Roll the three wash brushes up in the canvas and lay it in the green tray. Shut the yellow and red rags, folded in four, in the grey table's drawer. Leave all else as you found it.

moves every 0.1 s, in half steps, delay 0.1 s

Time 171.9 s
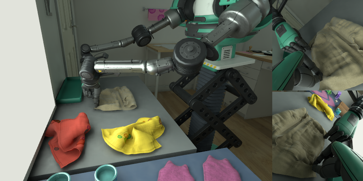C523 R448588445500600500534500406000t515540625i516553626m506544571r490540563l479540557e508521502 L458587415500600500526500403000t512460625i519454624m506456565r490460558l479460553e541526378

Rm500500497l500500498 Lm500499498l500499499
Rm500500497r500500497l500500498 Ll500499499
Rm500500497l500500498 Lm500499499r499499499
Rm500500497r500501497l500501498 Ll500499499
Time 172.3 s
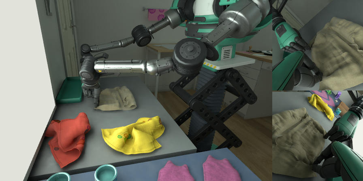C523 R448588445500600500534500406000t515540625i516553626m506544567r490540560l479540554e508521502 L458587415500600500526500403000t512460625i519454624m506455563r490459557l478459551e541526378

Rm500500497r500501497l500501498 Lr499499499
Rm500500497l500501498 Lr500498499
Rr500501498l500501498
Rm500501498
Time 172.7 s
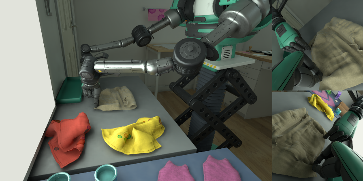C523 R448588445500600500534500406000t515540625i516553626m506544563r490542556l478542551e508521502 L458587415500600500526500403000t512460625i519454624m506455563r490457556l478458551e541526378

Rr500501499
R503500501r500502499 L500498500
R503496501 L502494499
R504492503500502500500 L504490498t505480494
R506486504500504500500 L506486499
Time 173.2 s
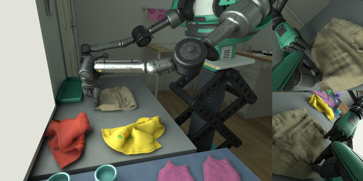C523 R448587445500600500534500406000t514543624i517551625m506545563r490543556l478542551e509522504 L458586414500600500526500403000t511460625i519454624m506455563r490457556l478458551e542526378

R506484504500504500500 L506482499
R508482503 L507482501
R509484505500502500500t503514495 L509484500
R511486504 L511488499
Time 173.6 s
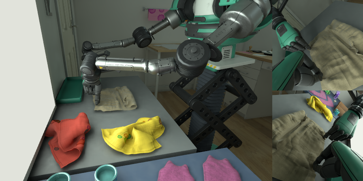C523 R450583446500600500531500405000t513542624i517551625m506545563r490543556l478542551e510524508 L460583414500600500526500403000t511460626i519454624m506455563r490457556l478458551e544527375

R511486504 L511488499t504496499i498495502
R512484503 L510486502m500501505r500502504l501502504
R512486503 L510486502t503497499m500501507r500502506l501502506
R511488504t503509497i502490496m500501498r499501499l500501499 L510488502m500501508r500502507l501502506
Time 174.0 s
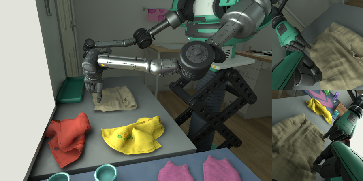C523 R452581447500600500531500405000t513542624i517551625m506545563r490543556l478542551e511526512 L462580415500600500526500403000t513460625i517449625m506456567r490458559l479460554e545528373

R508490503t502503499i501496499m501500500r499500500l501500500 L507492501t502496499i501500500m500500506r500501505l500501504
Rm500499502r500499502l501499502 L503494501i501501500r500501503
R501498502t502503499m500498505r500498503l501498503 Lm500500502l500500501
R500498500i501495498r500499503 Li499500500r500500501l501500501
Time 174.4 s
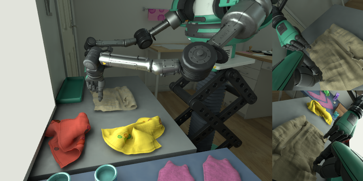C523 R453579447500600500531500405000t514541624i517552626m507544565r490542558l478541553e511526514 L462579415500600500526500403000t513460625i518449626m506456573r490460564l478461558e546528372

Rt501503498m500500503r500499503l500499502 Lt502495498i500501499
Ri500496499m500500502 Lt502495498i500502499
Lt502494498i501503499m500500499r500500499l500500499
Rt501502499i500498499l501500501 Lt502495498
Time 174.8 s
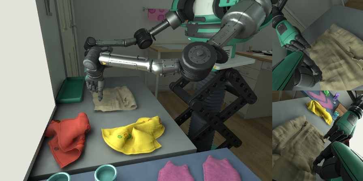C523 R453579447500600500531500405000t514541623i517552626m507544567r490541560l478540554e511526514 L462579415500600500526500403000t513459625i517449625m506456573r490460565l479461558e546528372

Rt501494500i500506501m500500502r500500502l501500502 Lt501504500i499494501
R500500500t501482501i499520502m500500505 Lt501518500i498481501m500500501r500500501l500500501
R500502500t500476500i498526500m500500506r500500502l500500502 L500500500t502524500i498473500m500500502r500500502l500500502
R498502501t500481500r500500502l500500502 L499502498i499480499
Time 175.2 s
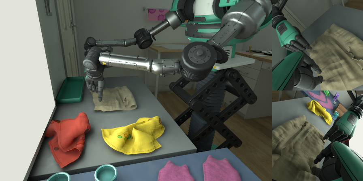C523 R453579447500600500531500405014t514526624i516568627m507544572r490541562l479540556e511526513 L462579415500600500526500403013t514473625i516433627m506456573r490460565l479461559e546528372

R496502502500498500500i499510499r500500502
R496502502r500500502l500500502 L499502498i499497500
R498502501r500500502 L499502498t500501500i499499500
R498502501i500499499 L499502498
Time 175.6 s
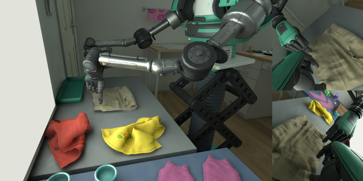C523 R452580447500600500532500405030t514516624i515578626m507544574r490541565l478540559e511526513 L462580414500600500526500403029t515484624i515423626m506456574r490460566l478461560e546528372

Rr500499501 L497502499t500499500i500501500
R498502501t501501501r500499501l501499501
R496502500 L499502498i500501500
R496502500500498500500 L499502498
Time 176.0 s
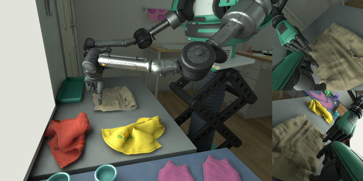C523 R452581447500600500532500405029t515517624i515577625m507544574r490540566l479539560e511525512 L462580414500600500526500403028t515483624i515423626m506456574r490460566l478461560e546528373

R498500501
L498500501
R499500503
L500500500
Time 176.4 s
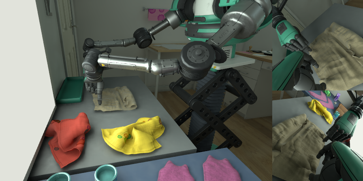C523 R451581448500600500533500406028t515517625i515577625m507544574r490540566l479539560e510525511 L461581414500600500526500403028t515483624i515424626m506456574r490460566l478461560e545528373

R500500500
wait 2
R499502498 L499502498
R496504497 L496504497
R492508493500498500500 L492508497
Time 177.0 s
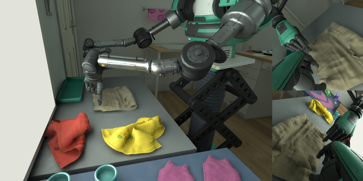C523 R451581447500600500533500406028t515517625i515577625m507544574r490540566l479539560e510525511 L461581414500600500526500403028t515483624i515424626m506456574r490460566l478461560e545528373

R491512491 L488512499
R491514491500498500500 L488516497
R492516493 L490516498
R496518495 L495516498
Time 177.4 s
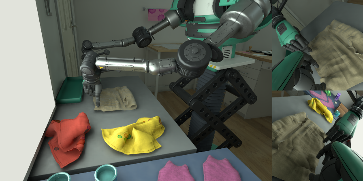C523 R449584446501600500534500406028t515517625i515577625m507544574r490540566l479539560e509523506 L459584413500600500526500403028t515483624i515424626m506456574r490460566l478461560e543527376

R497518499 L497514499
R497514499 L500512500
R499508498 L500508500
hold
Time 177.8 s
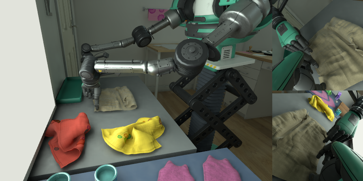C523 R448588445501600500534500406028t515517625i515577625m507544574r490540566l479539560e509522503 L458587413500600500526500403028t515483624i515424626m506456574r490460566l478461560e542527377

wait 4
R501502502 L500500500
L500502500
R500504500 L500504500
R500504500 L500504500
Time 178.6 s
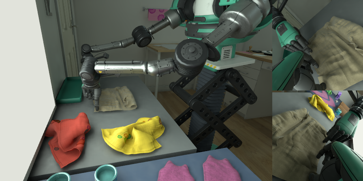C523 R449588445500600500534500406028t515517625i515577625m507544574r490540566l479539560e509522503 L458587413500600500526500403028t515483624i515424625m506456574r490460566l478461560e542527378

hold
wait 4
Rt500506500i500495500 L500506500t500495500i500506500
R502504499t500511500i500490500 L499504503t500489500i500511500
R501504497t500512500i500489500 Lt500488500i500512500
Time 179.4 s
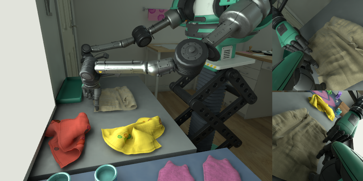C523 R449588445500600500534500406020t515523625i515572625m507544574r490540566l479539560e509522503 L458587414500600500526500403019t515477624i515428626m506456574r490460566l478461560e542527378

R501504497t500502500i500498500 L499504503t500498500i500504500
R501504497t501507498i501491498m500500499r500500499l500500499 Lt500493499i501510498m500500499r500500499l501500499
R501504497t501512497i502485497m500500497r500500497l500500497 L500506500t501488497i502516496m500500497r500500497l501500497
R503504496t501514496i502484496l501500497 L501504502t501485496i502518495
